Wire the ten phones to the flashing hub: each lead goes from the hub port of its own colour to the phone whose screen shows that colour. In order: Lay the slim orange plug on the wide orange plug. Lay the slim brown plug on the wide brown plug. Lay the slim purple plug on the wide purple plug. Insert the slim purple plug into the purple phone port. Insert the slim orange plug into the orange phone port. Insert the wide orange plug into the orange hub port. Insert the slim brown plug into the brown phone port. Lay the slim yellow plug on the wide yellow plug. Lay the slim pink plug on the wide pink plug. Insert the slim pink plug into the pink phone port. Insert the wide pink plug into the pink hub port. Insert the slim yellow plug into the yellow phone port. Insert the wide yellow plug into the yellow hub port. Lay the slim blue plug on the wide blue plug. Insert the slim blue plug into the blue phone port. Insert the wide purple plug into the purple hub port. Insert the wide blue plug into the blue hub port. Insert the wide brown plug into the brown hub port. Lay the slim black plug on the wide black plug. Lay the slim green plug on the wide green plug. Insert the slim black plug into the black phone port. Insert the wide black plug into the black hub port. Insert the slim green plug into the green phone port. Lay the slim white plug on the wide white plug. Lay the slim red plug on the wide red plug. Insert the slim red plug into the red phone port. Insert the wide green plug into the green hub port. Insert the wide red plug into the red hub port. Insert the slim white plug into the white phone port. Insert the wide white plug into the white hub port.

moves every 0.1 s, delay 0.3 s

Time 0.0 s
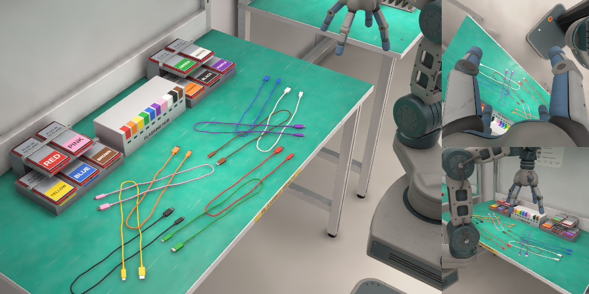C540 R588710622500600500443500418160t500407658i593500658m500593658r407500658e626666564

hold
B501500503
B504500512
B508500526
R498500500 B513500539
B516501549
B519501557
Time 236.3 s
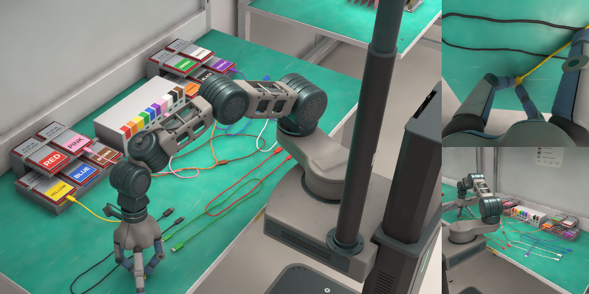C540 R448794484503598482599499513006t500487657i624500638m500512657r376500638e497706540

Rt500505500m500496500
Rt500501500
Rt500499500m500496500
Rm500495500
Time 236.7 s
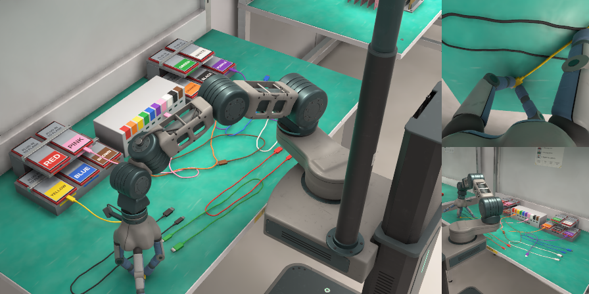C540 R448795484503598482599500513006t500488657i625500638m500512657r376500638e498706540

Rm500495500
Rm500494500
Rm500494500
R499502500t500507497i499500501m500491495r501500501
Rt500520489i494500505m500473480r506500505
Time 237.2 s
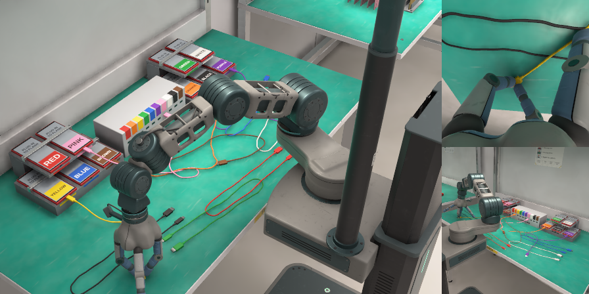C540 R448794484503598482599500513001t500487658i625500638m500507658r376500638e498706540

Rt500529480i493500506m500460463r507500506
Rt500531477m500456457r507500506
Ri493500505r507500505
Ri493500505r507500505
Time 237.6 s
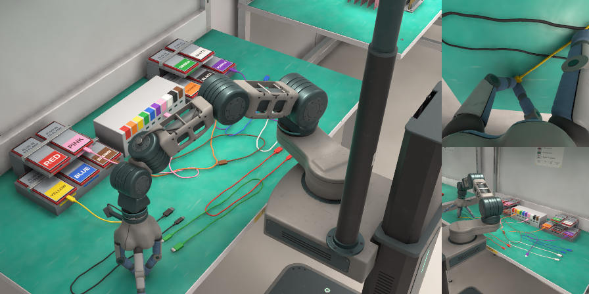C540 R448794484503598482599499513000t500490657i623500639m500505658r379500641e498706540

Ri493500505r507500505
Ri493500505r507500505
R499500501r507500505
R499490504499502500500i493500505r507500504
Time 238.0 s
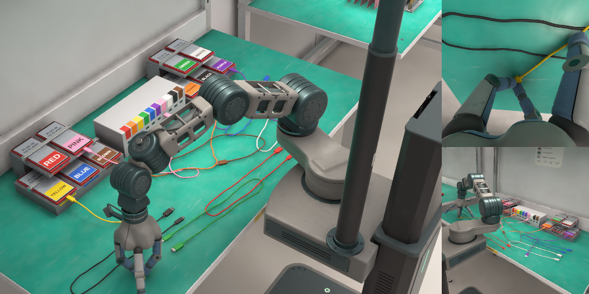C540 R448794484503598482599499513000t500490657i620500641m500505658r387500647e497706540

R499479510499505500500
R498476528499514500500t500529479i493500505m500458461r504500502
R497480546500524500500t500524484i493500505m500464470r506500503
R496485558500530500500t500519489i493500504m500471478r507500504
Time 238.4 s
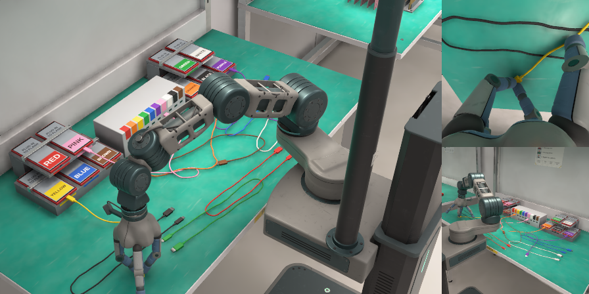C540 R448791485503598482599499511000t500490657i615500645m500505658r396500653e498705540

R497488560500532500500t500520488i493500504m500470477r505500502
R496490560500533500500t500523485i494500504m500466472
R496490561500533500500t500525482m500462467e521489527
R496489561501532500500t500528480i495500503m500459462e519491524
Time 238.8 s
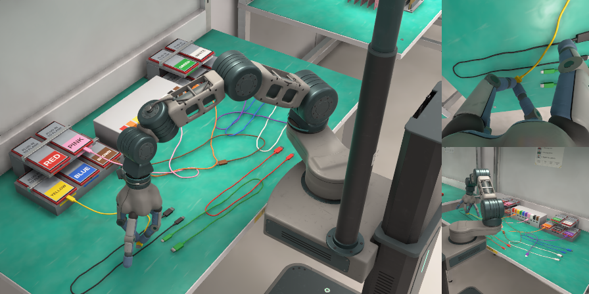C540 R446784505496598482597500475000t500490657i607500650m500505658r402500656e505697551

R496489561501532499500t500530477i494500503m500456457e517492523
R496490561500532499500
R496490561500532500500r499500500
R496489560501532500500
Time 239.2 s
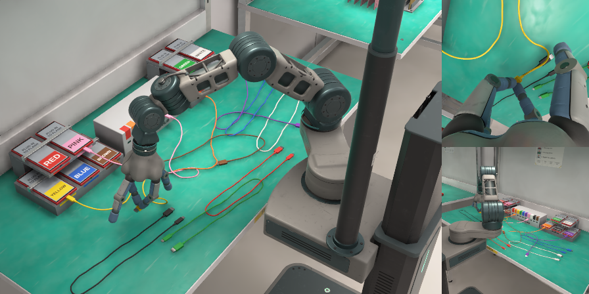C540 R444780528488598485578500437000t500490657i602500654m500505658r404500656e515692563

R495490560501533499500
R494490560500533500500
R495490561500532500500
R496489561501532500500e500504516
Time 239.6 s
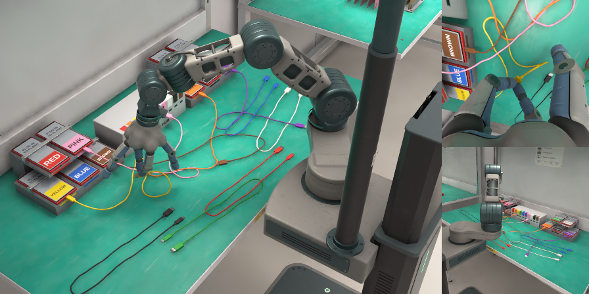C540 R442775557483598493534500406000t500490657i597500656m500505658r403500656e520688573

R495489560501532500500
R495490559501532500500
R494492558500531500500
R490495549500524500500
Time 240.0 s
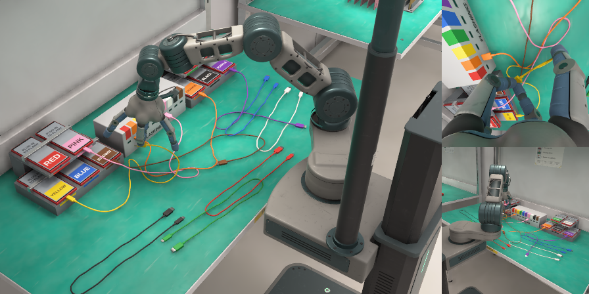C540 R439770584482598502486499401000t500490657i597500656m500505658r403500656e521688580

R487499538501517500500
R486503525501509500500
R487504514501503500500
R492503507t500529479m500458460r501500500
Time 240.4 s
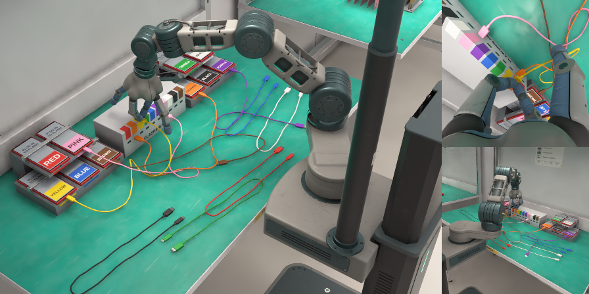C540 R436767605484598508451499413000t500490657i597500656m500505658r403500656e517690588

R495502503t500524484i497500501m500464469r502500501
Rt500519489i494500503m500470478r504500502
Rt500515491i496500502m500476483
Ri500500501r501500500
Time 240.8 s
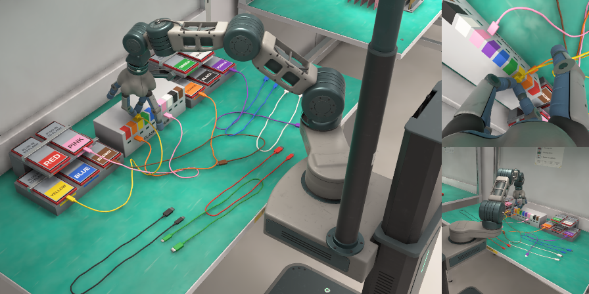C540 R431769612485598510444500417000t500490657i597500656m500505658r403500656e510694590

Ri503500499r499500499
hold
R499504499r498500499
R499508499500500501500
R501507498504500505500
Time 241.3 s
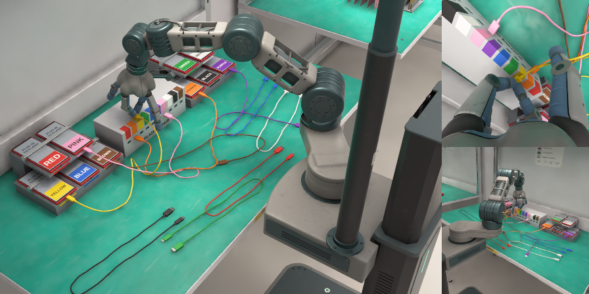C540 R431769613485598510444500417000t500490657i595500658m500505658r406500657e510694590

R503503498507500510500i501500499r498500499e523496491
R504504498509500512500t500518489m500472480
R504504499509500513500t500522486m500468475
R504504498509500513500t500524484m500464470
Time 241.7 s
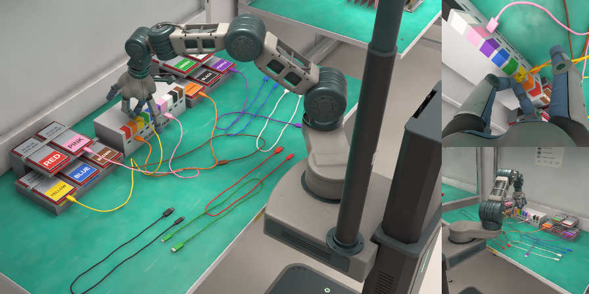C540 R430771612480597514444500417000t500490657i596500657m500505658r404500657e512694590

R504505498509501512500t500527481m500461465
Rt500530478m500458460
R501504500502500502500t500531476m500456457
hold
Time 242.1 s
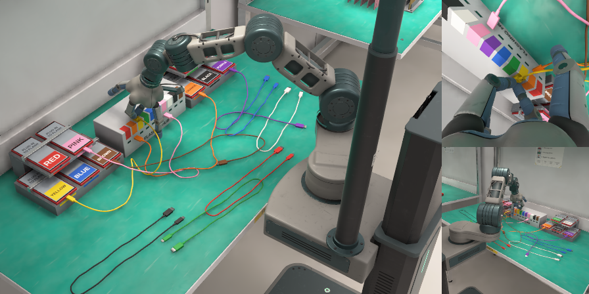C540 R431771612463590524444499417000t500490657i597500656m500505658r403500656e523691585

Rt500531477
hold
hold
R508497496
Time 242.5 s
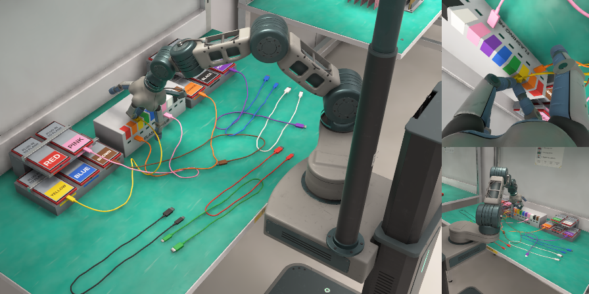C540 R431771611457586529443500418000t500490657i597500656m500505658r403500656e526690583

R516491491
R526492483500500499500t500529479m500458461r501500500
R532500478499500499500t500524484i497500501m500464470r503500501
R530513479498500498500t500519488i495500502m500471478r506500503
R524522484498500497500t500518489i497500501m500472479r503500501
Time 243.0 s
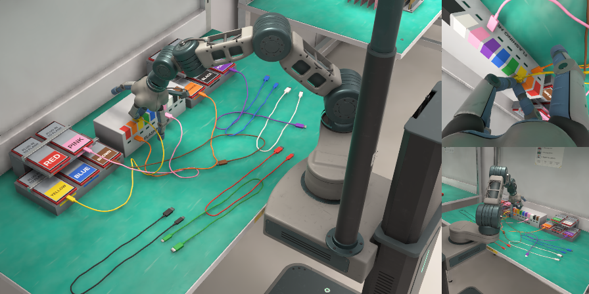C540 R435769610458586529443500417000t500490657i597500656m500505658r403500656e529688582

R513527492t500515492i500500501m500476484r500500501e501508496
R504526499i502500499r497500499
R500520502t500515491i503500499
R499512502r498500499
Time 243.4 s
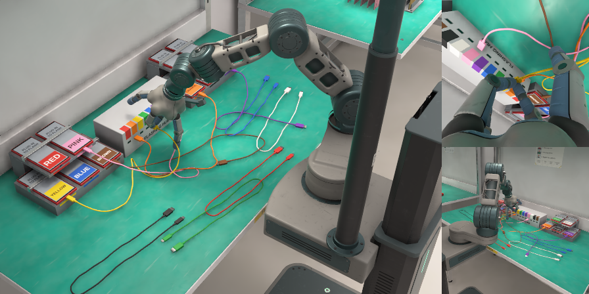C540 R447773601460587527443500418000t500490657i593500657m500505658r407500658e537684578

R499505501
R500502500
hold
hold
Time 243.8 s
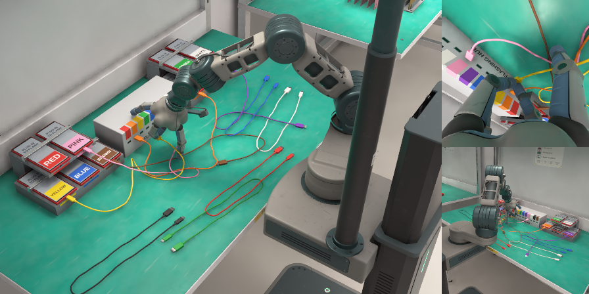C540 R448782601461588527444500417000t500490657i596500656m500505658r404500657e535688578

hold
R490500506497498501500
R481501512494497503500
R482501513494497503500t500517490m500473480r499500499
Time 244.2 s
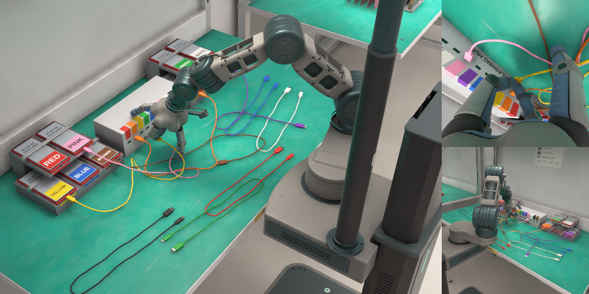C540 R448783601461588527444500417000t500490657i597500656m500506658r404500657e535688578

R488500509496498502500t500520488m500468476
R492498505t500521486m500466473
R494500504t500519488m500469477
R497500503500500501500t500515491i499500500m500475483r501500501
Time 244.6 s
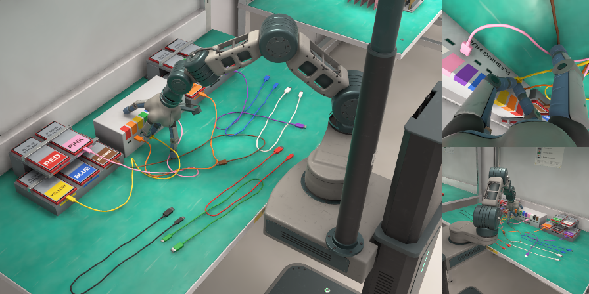C540 R441783605457588519447493416000t500490657i597500656m500506658r403500656e532690583

Rt500517490m500473481
Rt500520488i501500500m500468476r500500501
Rt500523485m500464471r499500500
Rt500527480m500459463
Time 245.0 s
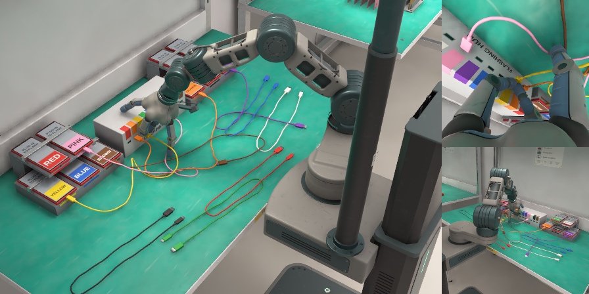C540 R440783606457588518447492416000t500490657i597500656m500506658r403500656e531691585

Rt500530478m500456458r499500499
Rt500531476m500455455
hold
Ri500500499r501500500
hold
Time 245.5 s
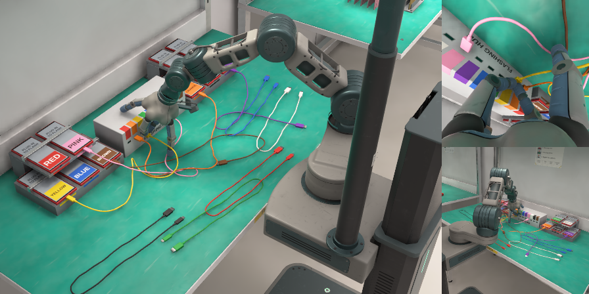C540 R440783606457588518447491416000t500490657i598500656m500506658r402500656e531691585

hold
hold
R497500501501500500500
R496500502
R495500503
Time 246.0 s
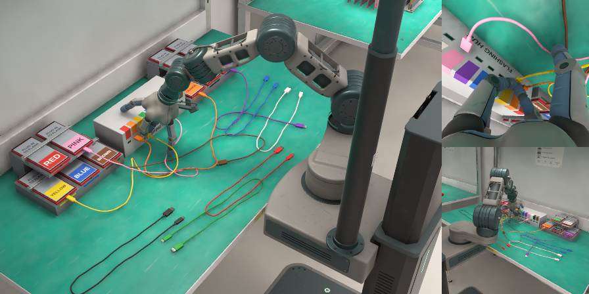C540 R440783606457588518447491416000t500490657i598500655m500506658r403500656e531691585

R494500503501501500500
R495500503
R495500503
hold
